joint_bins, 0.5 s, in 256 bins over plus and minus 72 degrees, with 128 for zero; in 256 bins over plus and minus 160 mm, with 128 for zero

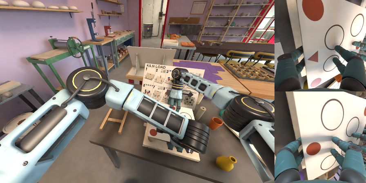R joints 89 21 -95 49 -71 107 39, 525 -175 102, -44 7 -90, -88 14 45, 67, tips 19 -46 131, 19 37 131, -19 36 131, -19 -46 131. L joints 107 -13 -105 99 -102 75 105, 368 -150 102, 43 -6 -90, 89 -15 44, 69, tips 19 44 131, 19 -41 131, -19 -41 131, -19 43 131. Torso joints 620. Base. Camera 141 6 551, 77 7 -63, 9 -100 0

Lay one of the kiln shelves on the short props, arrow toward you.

127 122 127 115 127 129 121 182 128 122 128 128 138 128 128 138 128 128 118 128 128 127 128 130 127 129 131 181 128 130 128 128 120 128 128 120 128 128 130 128 128 128 128 128
